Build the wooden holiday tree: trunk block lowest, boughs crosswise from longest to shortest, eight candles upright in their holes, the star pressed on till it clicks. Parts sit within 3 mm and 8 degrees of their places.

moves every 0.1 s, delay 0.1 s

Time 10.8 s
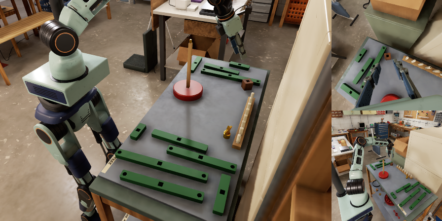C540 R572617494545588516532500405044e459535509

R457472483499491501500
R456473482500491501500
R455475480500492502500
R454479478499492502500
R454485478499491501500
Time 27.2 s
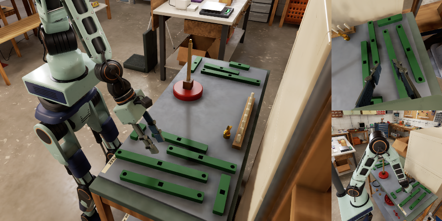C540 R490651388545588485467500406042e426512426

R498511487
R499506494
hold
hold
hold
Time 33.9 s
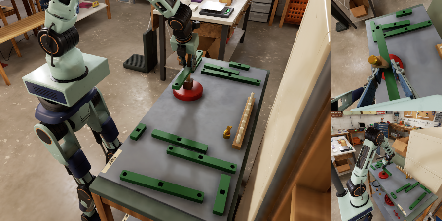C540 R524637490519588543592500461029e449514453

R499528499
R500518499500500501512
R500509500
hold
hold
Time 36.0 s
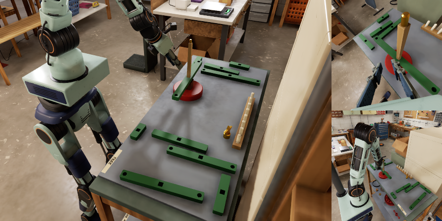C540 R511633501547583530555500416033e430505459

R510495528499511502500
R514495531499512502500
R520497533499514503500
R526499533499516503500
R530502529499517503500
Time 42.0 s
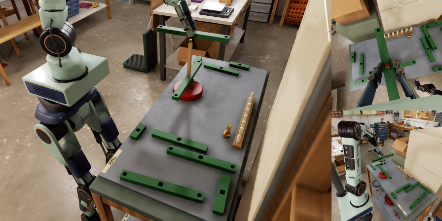C540 R523595492544588481461500408029e419502470

hold
hold
hold
hold
R500507500
R501514500
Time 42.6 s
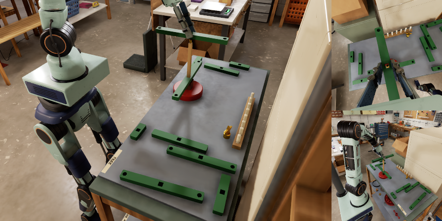C540 R523595492543588481461500408029e419502470

R501517500
R500518500
R499523500
R500529500
R500538500
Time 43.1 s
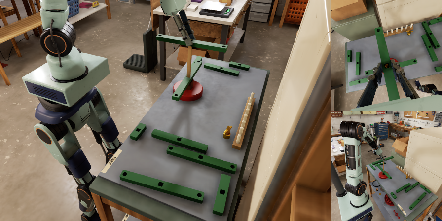C540 R523606492544588481461500408029e424503471

R500545500
R499550500
R499550500
R499544500
R499537500
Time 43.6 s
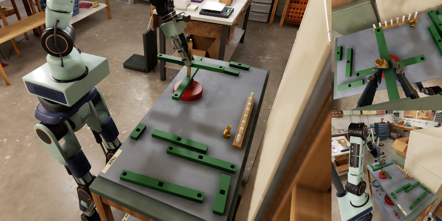C540 R523631492544588481461500408029e439509476

R499526500
R499517500500500500512
R499507500
R499502500
hold
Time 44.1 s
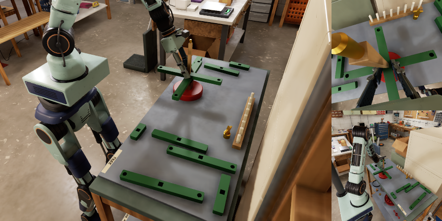C540 R523642492544588481461500408041e444512479

hold
hold
R496491502
R491481503500499500500
R479474502500498500500
R471474497500497500500
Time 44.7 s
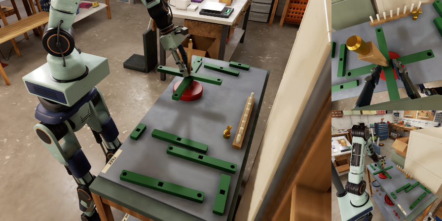C540 R520636493544588482462500408041e437508477

R474478479
R482484459
R490489447
R496491446
R499492446499502501500
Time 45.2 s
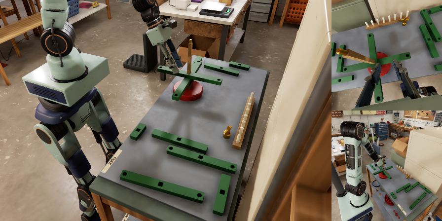C540 R509627475545588483464500407041e419502468

R501493445
R502493445499502500500
R502493445499502500500
R501494445499502500500
R501496444499502500500
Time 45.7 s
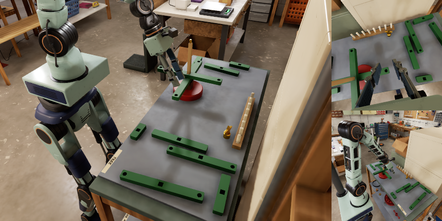C540 R510623446543588481461500408041e416501463

R499499444
R497500444499501500500
R495503445
R493506446
R491510446
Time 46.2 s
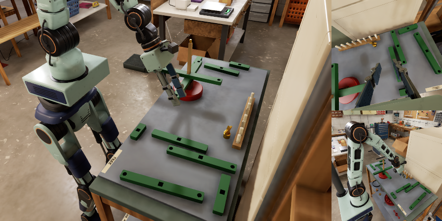C540 R509624416542588481459500409041e420503454

R489513448499499500500
R485518449499498500500
R483522452499498500500
R481525454499497500500
R481527457500496500500
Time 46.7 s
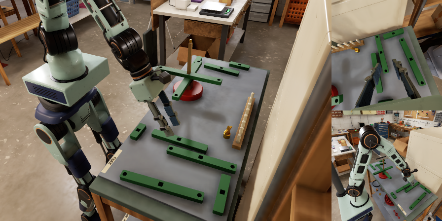C540 R502633389543588482462499408041e421508432

R481528459500497500500
R481529461499497500500
R484527467499497500500
R488524472500498500500
R493519482
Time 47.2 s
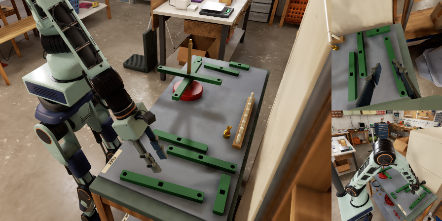C540 R492648368544589485468499405041e415520410

R497513490
R499507496499500500500
hold
hold
hold
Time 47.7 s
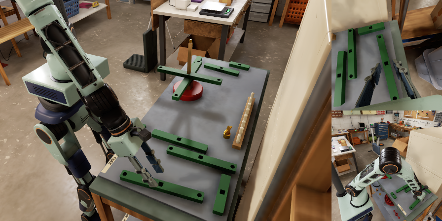C540 R491653364544588485468499405041e415523406

hold
R504507500500499500500
R508515500
R508519499501499500500
R505519500
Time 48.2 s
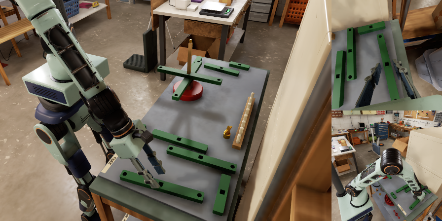C540 R493658364544588485470499405041e417527403

R502516500
R501512500
R500506500
R500502500
hold
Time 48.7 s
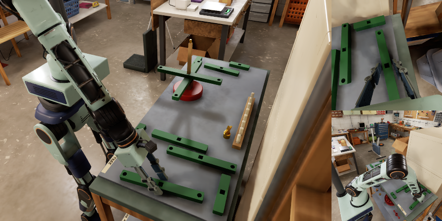C540 R494664364544589486470500405041e419531400

R500500500500500500479
hold
hold
hold
hold
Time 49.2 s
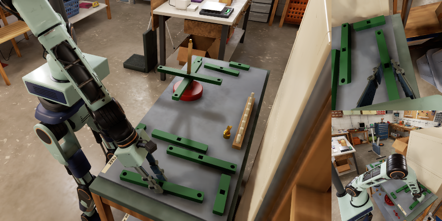C540 R494664364544589486470500405029e419531400

hold
R500496500
R500488500
R504479505500499500500
R510473515500497500500
R518470524500496500500
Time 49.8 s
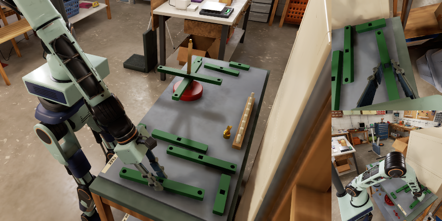C540 R495658365545588486471500404029e418525405

R523469532500494500500
R527470536500493500500
R528470537500493500500
R527471538500492500500
R526470538500491499500
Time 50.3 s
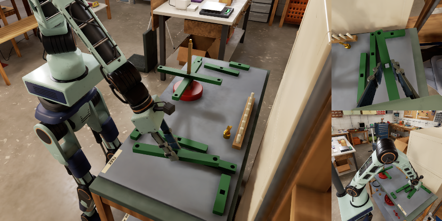C540 R508641383546589491482499402029e423515420

R524470539500491499500
R522470541501490500500
R519470542501488500500
R516470543500487500500
R513470544500486499500
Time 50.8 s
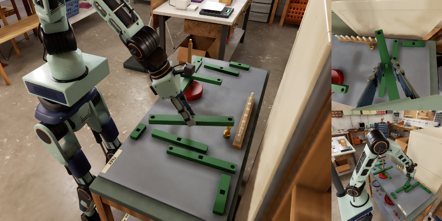C540 R520625405547588500501499400029e423509433

R511470545500484499500
R507471545501483500500
R504472544501482500500
R502472545501481500500
R501472545501481500500
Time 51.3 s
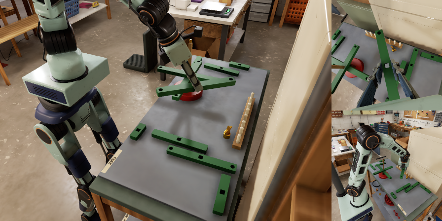C540 R524609430545588514532499405029e418504442

R500474544500482500500
R499477544500482500500
R500478545501481500500
R500481545501481500500
R500484544501481500500
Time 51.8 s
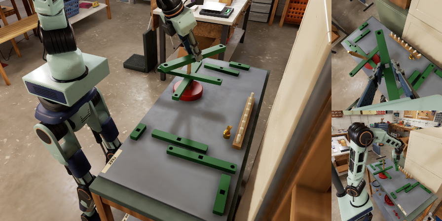C540 R524596455537588529562499422029e417503448

R500487546501481500500
R501491546501482500500
R502497546501482499500
R502501543501483499500
R502504537500486500500
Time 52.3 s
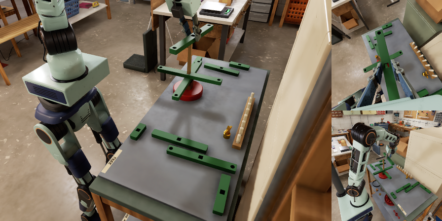C540 R524591479525588540585499448029e423505445

R501507527500489500500
R500509517501493500500
R499508508501497500500
R500504502
hold
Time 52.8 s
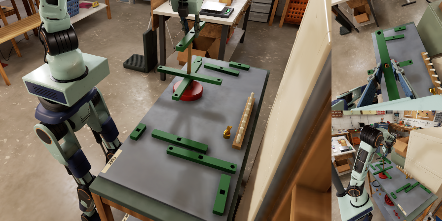C540 R524595490518588543592500461029e429507442

hold
hold
hold
R498506501500499500500
R497512501499499500500
R498515501
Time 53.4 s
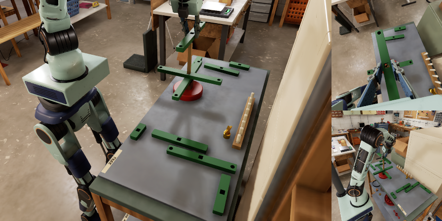C540 R524597490518588543592500462029e430507442

R499517501
R500520500
R500525499
R500533499500500500500
R500540499
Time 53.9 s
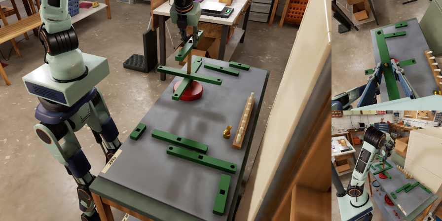C540 R523609491518588543592500462029e435510438

R501544499
R501545499
R501541499
R500534499
R500524499
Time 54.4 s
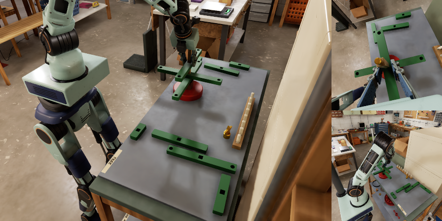C540 R523632490518588543592500462029e446519433

R500515499500500500512
R500507499
hold
hold
hold
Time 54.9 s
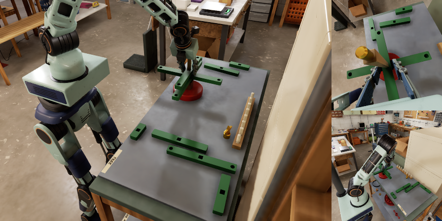C540 R523637490518588543592500462041e448521432

R500500500
hold
hold
R499491496
R497483491500501500500
R494480480500506500500
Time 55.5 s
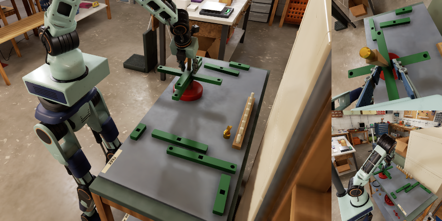C540 R523634488518588543592500461041e445519432

R493482471500511500500
R493486464500515500500
R494490463500516500495
R495494461500517500500
R496497460500518501500
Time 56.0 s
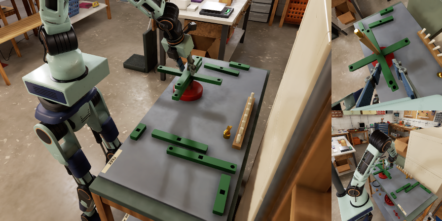C540 R520627470530588537578499438036e430511432

R498501461500518501500
R500503462500517500500
R500506462500517500500
R501508462499518500500
R502510461499518500500
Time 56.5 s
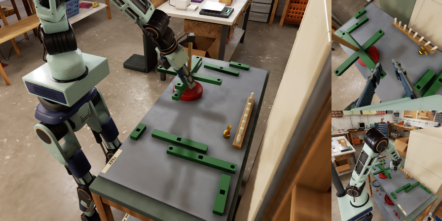C540 R519629449540588525553500415036e425509433

R503512461500518500500
R503514461500518500500
R504514462499517500500
R504514462499518500500
R504513462499518500500
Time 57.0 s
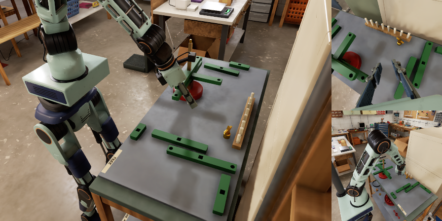C540 R521636428546588511522500403036e429512430

R503513462499518500500
R503514462499518500500
R503514463500518500500
R503513463500518500500
R502514464499518500500
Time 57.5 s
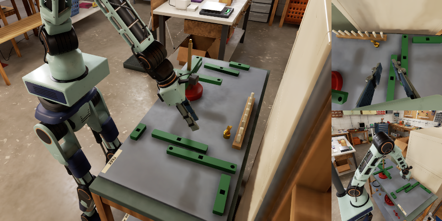C540 R523644407547588495489501401036e436515429

R502515465499517500500
R503515470499515500500
R503515475499513500500
R503513484499508500500
R502511491500504500500
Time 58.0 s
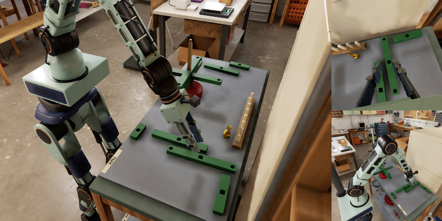C540 R525652393544588483465500406036e446520428

R501507495500502500500
hold
hold
hold
hold
R503507500
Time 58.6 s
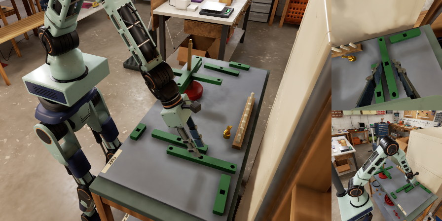C540 R525653391544588483463500407036e447522428

R506515499
R507519499
R506519500
R503516500
R500512500
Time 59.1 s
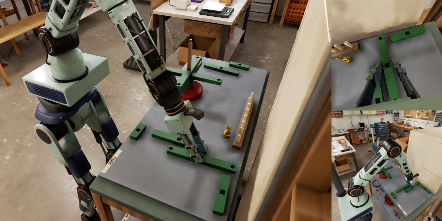C540 R528662391543588483463500407036e453528424

R500506500
hold
hold
R499500500500500500484
hold
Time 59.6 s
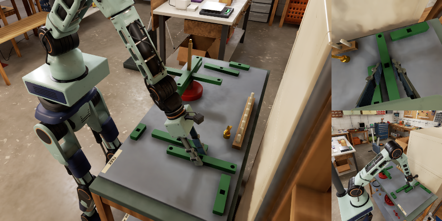C540 R528664391544588482463500407036e453529423

R500500500
hold
R500499500
R500492500
R500483501
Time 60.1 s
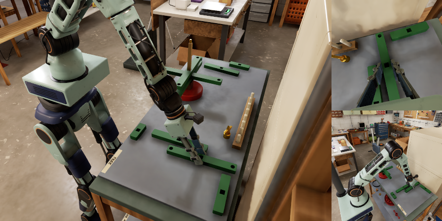C540 R528664391544588483463500407029e453528424

R500474509
R499468519
R498464529
R498462535
R499462538
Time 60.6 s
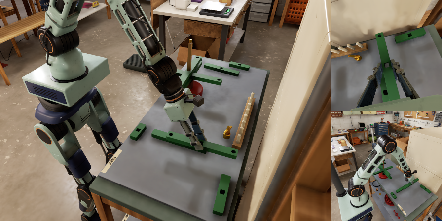C540 R527648400544588482463500407029e446516440

R499463540
R499464540
R500465541
R500466541
R501467542500501500500
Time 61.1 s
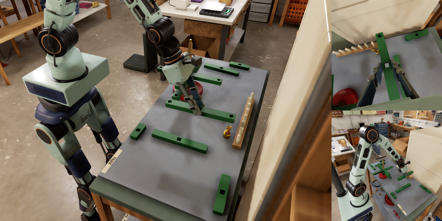C540 R526628422544588482463500407029e435506463

R501467543
R501468544
R501469544
R501470545500501500500
R500472546
